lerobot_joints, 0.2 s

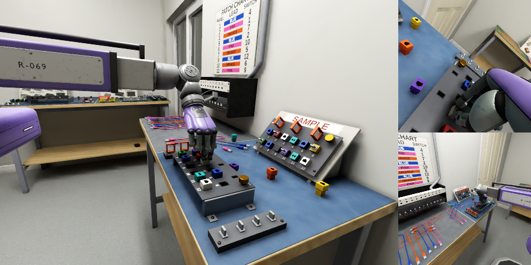R joints -9 86 70 -37 -87 93, 623 -18 73, 1 1 -100, 15 -99 0, 2, tips 15 38 123, 24 59 122, 6 52 123, -9 32 79, -18 32 70. Torso joints 692. Base. Camera 488 -483 285, 23 93 -29, 97 -24 2
{"j1.pos": -9.2, "j2.pos": 86.0, "j3.pos": 70.0, "j4.pos": -36.8, "j5.pos": -87.0, "j6.pos": 93.3, "grip.pos": 3, "thumb_x.pos": 14.9, "thumb_y.pos": 38.4, "thumb_z.pos": 122.6, "index_x.pos": 23.6, "index_y.pos": 59.4, "index_z.pos": 121.9, "middle_x.pos": 6.3, "middle_y.pos": 52.4, "middle_z.pos": 122.9, "ring_x.pos": -8.6, "ring_y.pos": 31.7, "ring_z.pos": 78.6, "little_x.pos": -18.2, "little_y.pos": 32.1, "little_z.pos": 70.5, "t1.pos": 692.1, "forward.pos": 0.0, "left.pos": 0.0, "turn_left.pos": 0.0}

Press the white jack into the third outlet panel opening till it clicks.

{"j1.pos": -9.3, "j2.pos": 84.7, "j3.pos": 71.4, "j4.pos": -36.8, "j5.pos": -86.1, "j6.pos": 94.1, "grip.pos": 2, "thumb_x.pos": 15.0, "thumb_y.pos": 38.3, "thumb_z.pos": 121.3, "index_x.pos": 23.4, "index_y.pos": 59.6, "index_z.pos": 121.9, "middle_x.pos": 6.2, "middle_y.pos": 51.1, "middle_z.pos": 122.9, "ring_x.pos": -9.2, "ring_y.pos": 31.5, "ring_z.pos": 77.7, "little_x.pos": -18.1, "little_y.pos": 32.9, "little_z.pos": 70.3, "t1.pos": 691.3, "forward.pos": 0.0, "left.pos": 0.0, "turn_left.pos": 0.0}
